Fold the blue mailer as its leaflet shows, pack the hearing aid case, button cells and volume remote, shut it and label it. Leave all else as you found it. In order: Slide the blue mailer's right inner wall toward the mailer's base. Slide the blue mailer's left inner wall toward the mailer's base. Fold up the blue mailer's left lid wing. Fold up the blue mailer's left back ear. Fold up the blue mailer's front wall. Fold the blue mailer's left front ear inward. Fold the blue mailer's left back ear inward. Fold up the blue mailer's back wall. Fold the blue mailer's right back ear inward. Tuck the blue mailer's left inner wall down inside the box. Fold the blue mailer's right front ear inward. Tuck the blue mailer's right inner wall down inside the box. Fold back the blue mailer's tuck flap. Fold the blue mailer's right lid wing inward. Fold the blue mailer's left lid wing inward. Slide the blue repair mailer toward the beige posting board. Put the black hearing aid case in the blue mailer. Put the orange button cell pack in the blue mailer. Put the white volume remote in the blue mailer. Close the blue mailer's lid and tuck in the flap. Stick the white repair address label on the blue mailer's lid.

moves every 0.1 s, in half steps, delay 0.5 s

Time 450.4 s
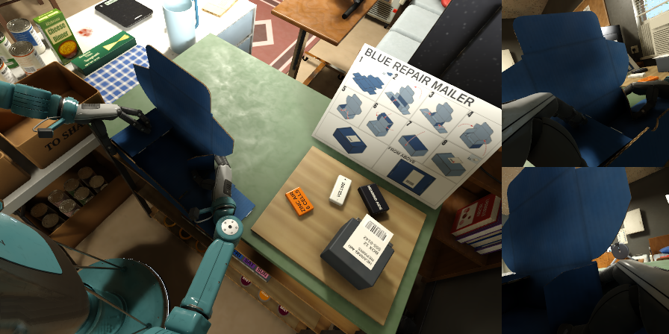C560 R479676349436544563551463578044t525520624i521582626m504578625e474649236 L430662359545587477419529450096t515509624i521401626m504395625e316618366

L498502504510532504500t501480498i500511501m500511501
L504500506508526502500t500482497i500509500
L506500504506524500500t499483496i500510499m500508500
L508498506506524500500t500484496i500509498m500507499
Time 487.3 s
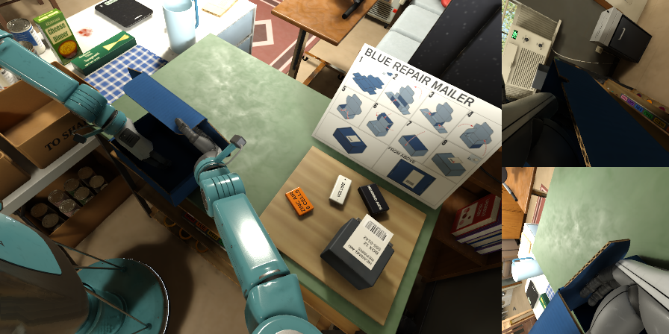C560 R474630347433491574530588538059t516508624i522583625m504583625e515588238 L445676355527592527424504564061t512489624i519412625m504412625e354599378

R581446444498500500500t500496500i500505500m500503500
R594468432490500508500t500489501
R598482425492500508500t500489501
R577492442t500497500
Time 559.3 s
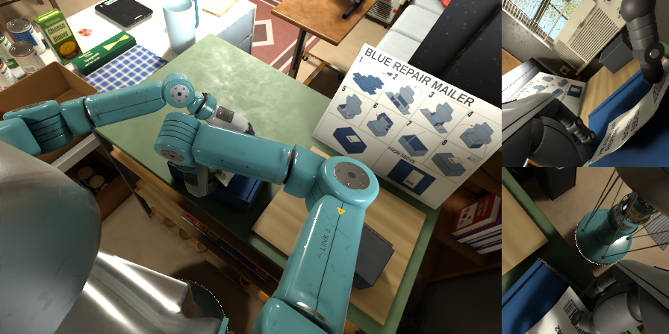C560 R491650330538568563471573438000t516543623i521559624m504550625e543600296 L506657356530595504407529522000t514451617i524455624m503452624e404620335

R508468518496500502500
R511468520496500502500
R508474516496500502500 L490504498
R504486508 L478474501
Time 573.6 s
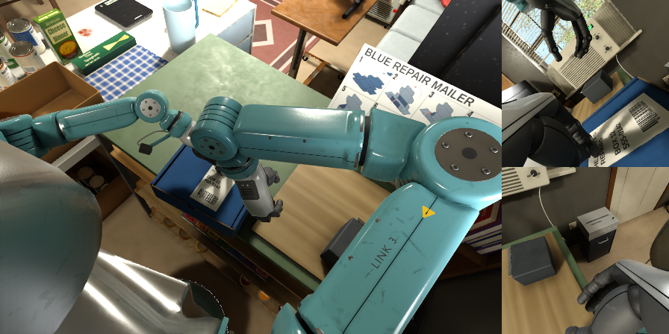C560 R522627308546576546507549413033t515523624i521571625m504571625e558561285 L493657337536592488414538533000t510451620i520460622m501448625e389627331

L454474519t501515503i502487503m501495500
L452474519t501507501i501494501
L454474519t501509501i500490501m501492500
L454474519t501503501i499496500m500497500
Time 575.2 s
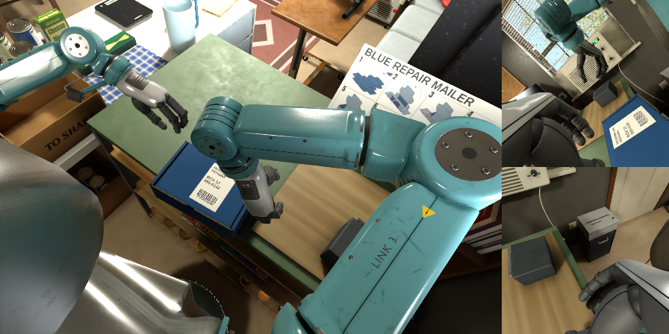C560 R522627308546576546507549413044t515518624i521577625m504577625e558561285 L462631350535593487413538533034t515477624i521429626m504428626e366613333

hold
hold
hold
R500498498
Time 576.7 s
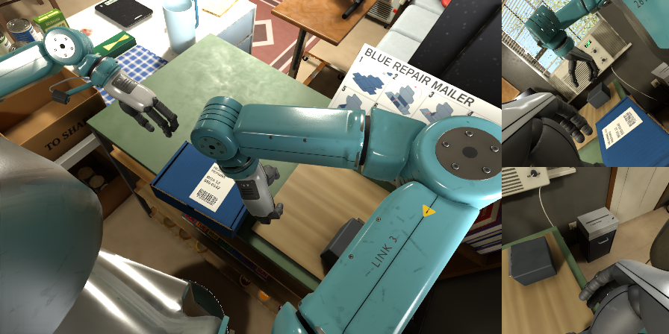C560 R522627308546576546507549413047t515516624i521578625m504577625e558561285 L458632343533594492415534540041t515481624i521425626m504425626e360613331

L530562435512508502500
L535570459506504500500
L535570477
L534562487
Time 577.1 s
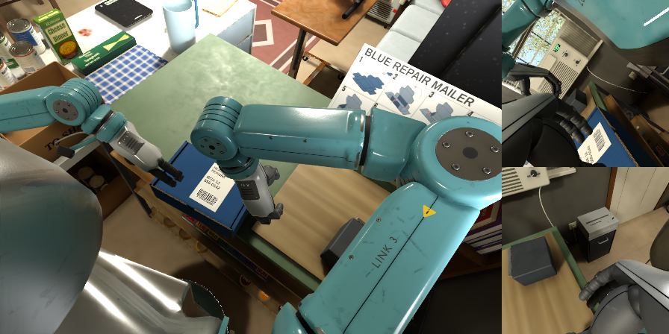C560 R522627308546576546507549413047t515516624i521578625m504577625e558561285 L462644320531595506419522554041t515481624i521425626m504425626e360618328

L528546503
L522528517
L521512531
L521504539
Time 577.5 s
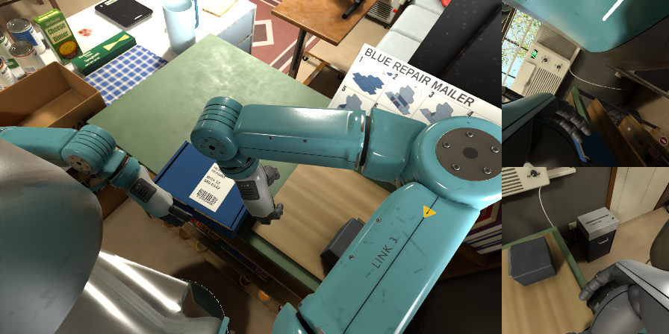C560 R522627308546576546507549413047t515516624i521578625m504577625e558561285 L469657305530595513423516561041t515481624i521425626m504425626e368628324

L521500545
L523500545
L523500545
L523500545
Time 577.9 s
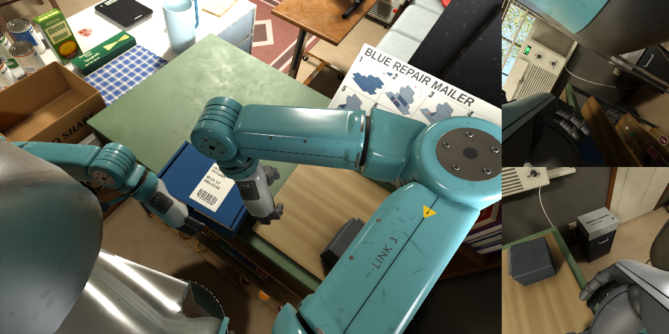C560 R522627308546576546507549413047t515516624i521578625m504577625e558561285 L474666305530595513423516562041t515481624i521425626m504425626e373632322

L523500545
L523500545
L523500545
L519498540
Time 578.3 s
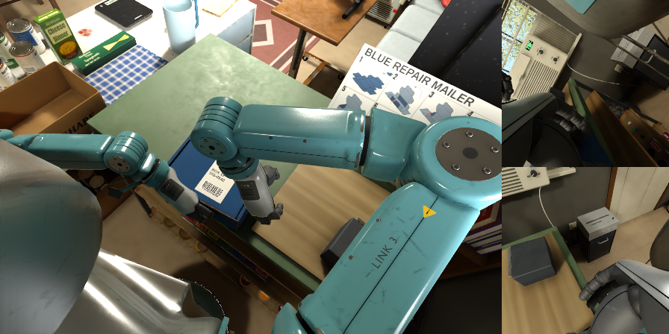C560 R522627308546576546507549413047t515516624i521578625m504577625e558561285 L479667314530594513423516562041t516481624i521425626m504425626e377631325

L506482514
L496464490
L494444486e492476518
L500430500500500502500
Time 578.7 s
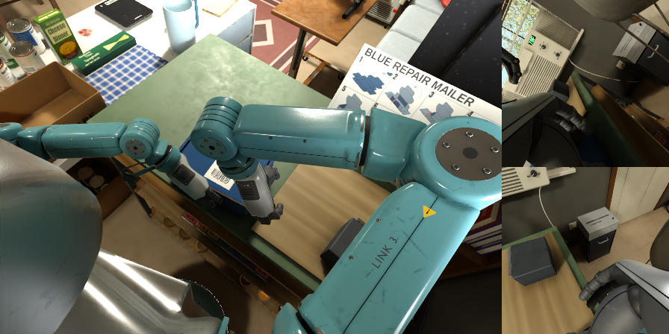C560 R522627308546576546507549413047t515516624i521578625m504577625e558561285 L484667323530594513423516562041t516481624i521425626m504425626e382629328

L515438520494498508500
L529456537490494514500
L541476555487490522500
L550488565483490526500
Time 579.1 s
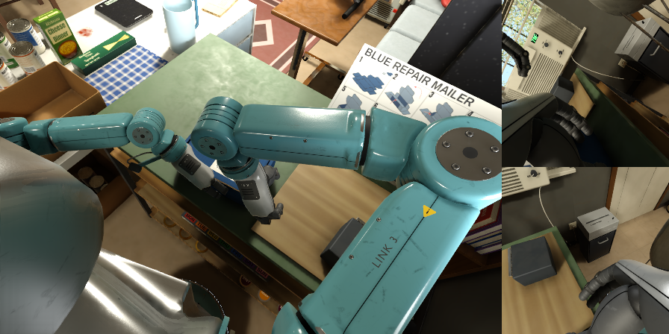C560 R522627308546576546507549413047t515516624i521578625m504577625e558561285 L486664327530594513423516562041t516481624i521425626m504425626e385627330

L554494569483488528500
L548496563485488526500
L529498539490492516500
hold
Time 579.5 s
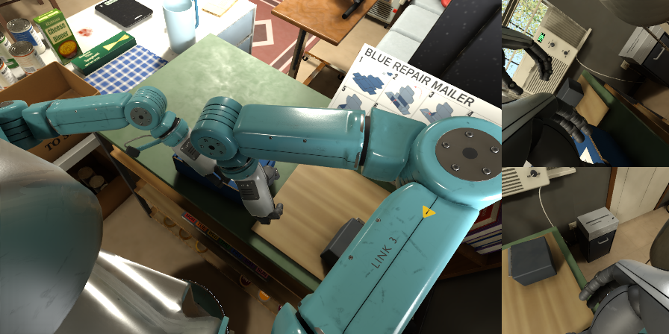C560 R522627308546576546507549413047t515516624i521578625m504577625e558561285 L489652330525596511421514560041t515481624i521425626m504425626e390620335

L500500502
hold
hold
L513508522498500502500
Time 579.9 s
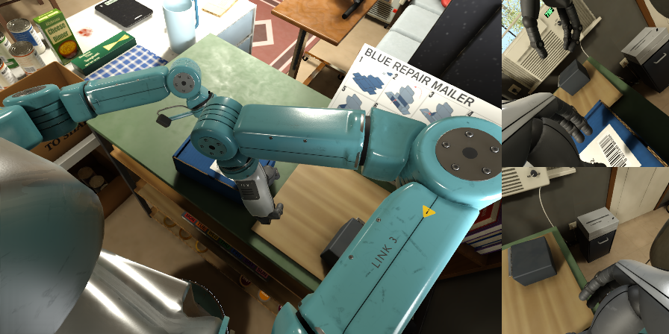C560 R522627308546576546507549413047t515516624i521578625m504577625e558561285 L498650343505600500415504552041t515481624i521425626m504425626e410611338

L523516543494500504500
L531520551492500504500
L529522545492500504500
L517530528e560470482
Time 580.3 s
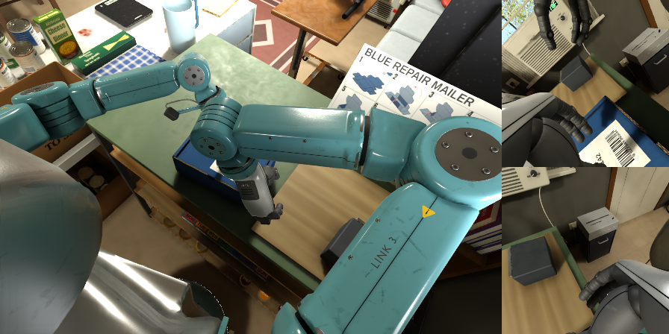C560 R522627308546576546507549413047t515516624i521578625m504577625e558561285 L499650345502600498414503551041t515481624i521425626m504425626e413610338

L506536510e528486489
L500526504e508500498
L498518502e500504500
L498500502e492498506
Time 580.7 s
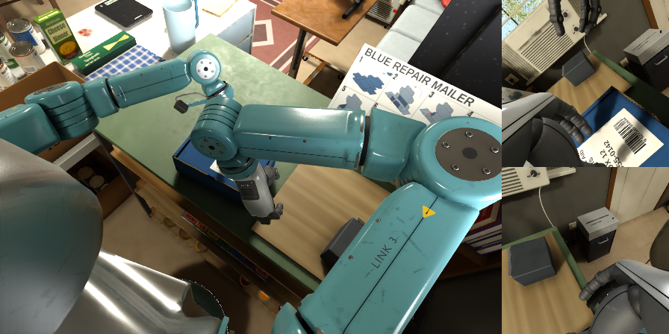C560 R522627308546576546507549413047t515516624i521578625m504577625e558561285 L503653352500600494414503551041t515481624i521425626m504425626e422607336

L496484498t498499500m501499500e480492515
L483482476e449502525
L469490449
L469508449t501500500
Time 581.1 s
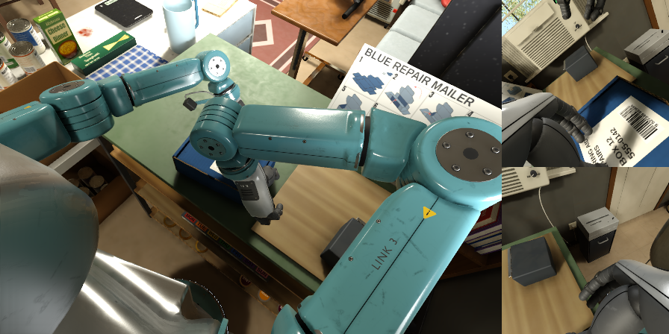C560 R522627308547575546507549413047t515516624i521578625m504577625e558561285 L506656355499600493414503551042t516482624i521425626m504425625e430602333

L483528472t501500500m499500500
L496532492
L500520500
L500508500
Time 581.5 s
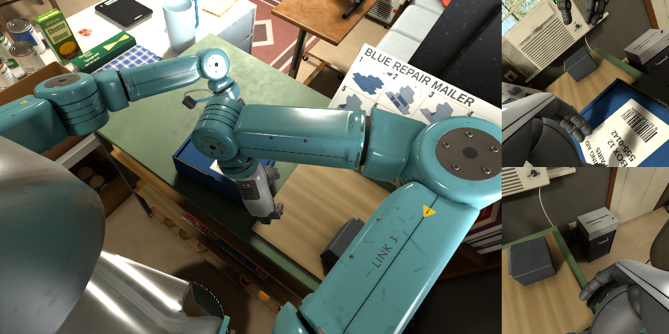C560 R522627308546576546507549413047t515516624i521578625m504577625e558561285 L505654355499600493414502551042t515481624i521425626m504425625e425602336

L500488500
L490478484t500499501
L473482455
L469506449
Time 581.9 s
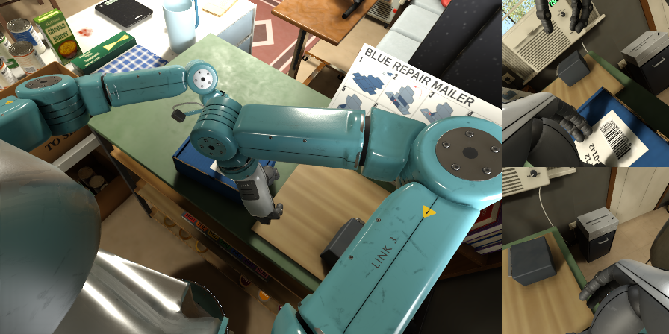C560 R522627308546576546507549413047t515516624i521578625m504577625e558561285 L501657347499600493414503551042t515482624i521425626m504425625e417606338

L481530470e474516501
L496532492
L500518500
L498498502
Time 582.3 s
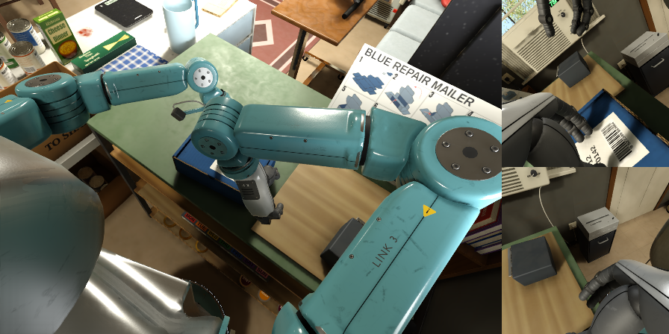C560 R522627308546576546507549413047t515516624i521578625m504577625e558561285 L500655347499600493414502551042t515481624i521425626m504425625e415605339

R500502502 L496466504t500500499
L480438515496500494500t500504499i500497499m500497500
L453430531496498486500t500503500
L427438548494494482500t500504500i500496500m500496500
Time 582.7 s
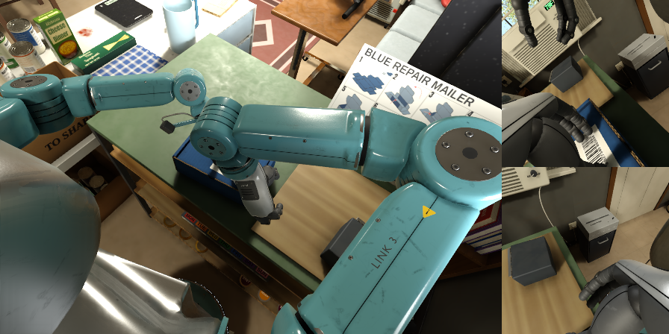C560 R522627308546576546507549413047t515516624i521578625m504577625e558561285 L496657339499600493414503551042t515482625i521425626m504425625e408608340

L415442556493492480500t500503500i500497500e404492506
L411444558493494478500e406492500
L411444558493494478500e414494492
L411444558491494478500e424494488
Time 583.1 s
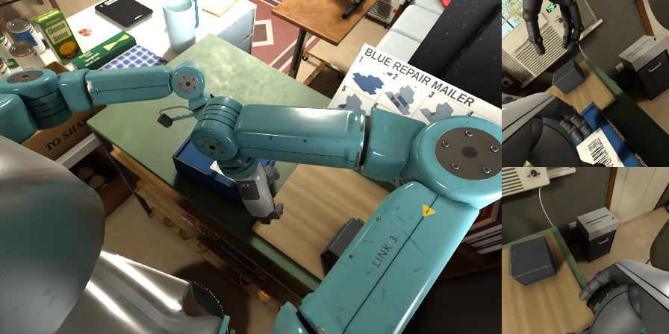C560 R522627308546576546507549413047t515516624i521578625m504577625e558561285 L494650340500600493414504551043t515482624i521424626m504424625e406605341

L412444560493494478500
L431458548496494482500
L467480523
L492496504
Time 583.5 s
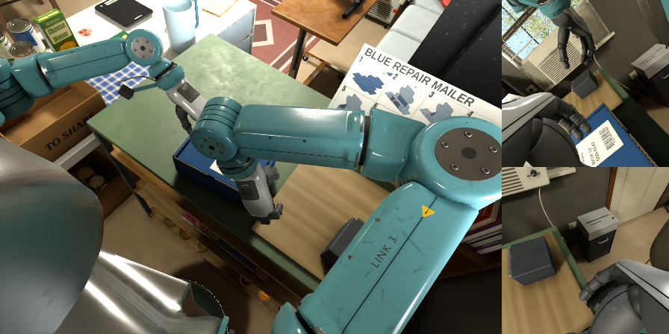C560 R522627308546576546507549413047t515516624i521578625m504577625e558561285 L478638351515598489413518546051t515486624i521420625m504420625e387604343

hold
hold
hold
hold
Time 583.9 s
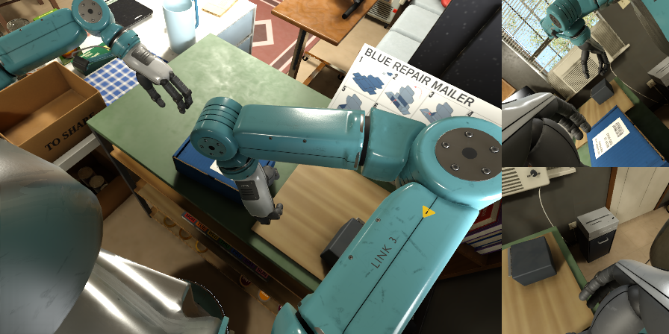C560 R522627308546576546507549413047t515516624i521578625m504577625e558561285 L463627362529595486415532542051t515486624i521420625m504420625e373603340

hold
hold
hold
hold
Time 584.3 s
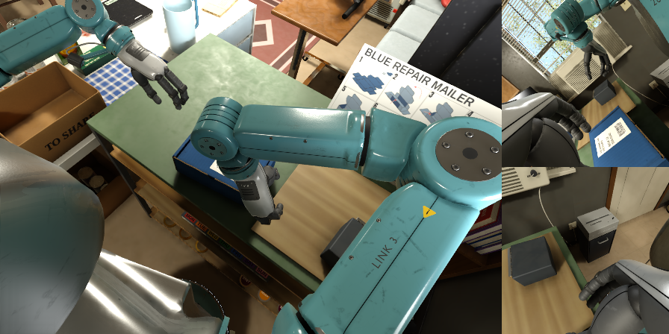C560 R522627308546576546507549413047t515516624i521578625m504577625e558561285 L461626363531594486415534541052t515486624i521420625m504420625e372603340

hold
hold
hold
hold
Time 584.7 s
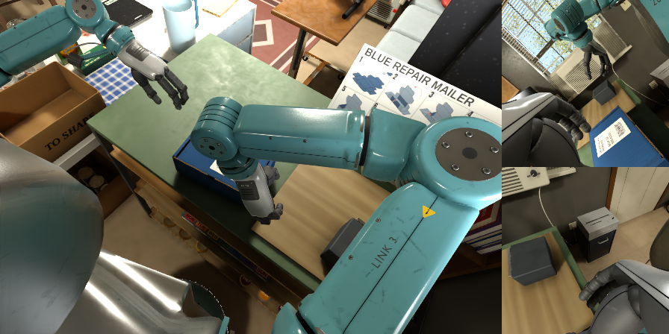C560 R522627308546576546507549413047t515516624i521578625m504577625e558561285 L461626363531594486415534541052t515486624i521420625m504420625e372603340

hold
hold
hold
hold
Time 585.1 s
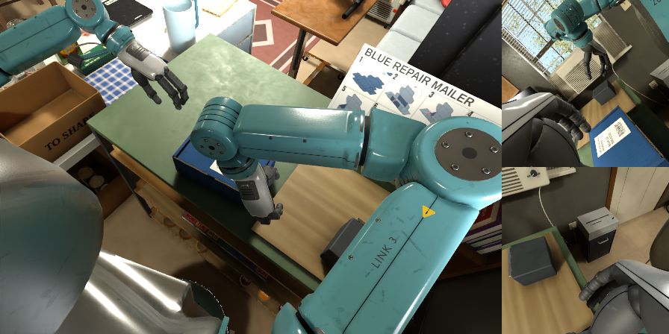C560 R522627308546576546507549413047t515516624i521578625m504577625e558561285 L461626363531594486415534541052t515486624i521420625m504420625e372603340

done
